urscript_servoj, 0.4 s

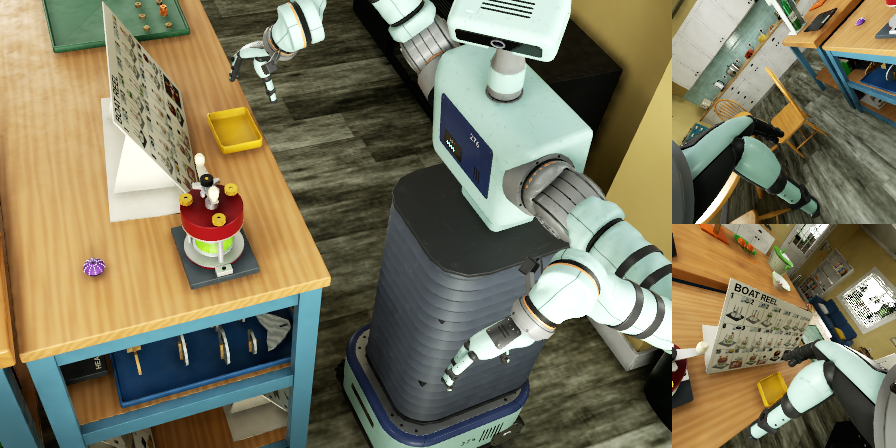R joints 148 63 -114 109 145 -122 166, 465 -210 316, 0 0 -100, 44 -90 0, 81, tips 13 -10 103, 20 89 104, 5 90 105. L joints -27 84 65 123 121 -99 53, 356 449 248, 0 0 -100, -100 0 0, 81, tips 13 10 103, 18 -89 104, 3 -90 105. Torso joints 214. Base. Camera 859 888 1188, -33 -60 -73, -91 41 8
servoj([2.5786, 1.1020, -1.9864, 1.8994, 2.5280, -2.1372, 2.8904]) # right
rq_move(0) # right
set_thumb([0.013, -0.010, 0.103]) # right
set_index([0.020, 0.089, 0.104]) # right
set_middle([0.005, 0.090, 0.105]) # right
servoj([-0.4777, 1.4636, 1.1431, 2.1452, 2.1144, -1.7252, 0.9236]) # left
rq_move(0) # left
set_thumb([0.013, 0.010, 0.103]) # left
set_index([0.018, -0.089, 0.104]) # left
set_middle([0.003, -0.090, 0.105]) # left
set_torso([0.214])
set_base([0.000, 0.000, 0.0000])

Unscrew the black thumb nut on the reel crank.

servoj([2.5776, 1.1075, -1.9863, 1.9020, 2.5254, -2.1368, 2.8887]) # right
servoj([-0.4784, 1.4664, 1.1456, 2.1487, 2.1150, -1.7263, 0.9294]) # left
set_base([0.000, 0.029, -0.0054])
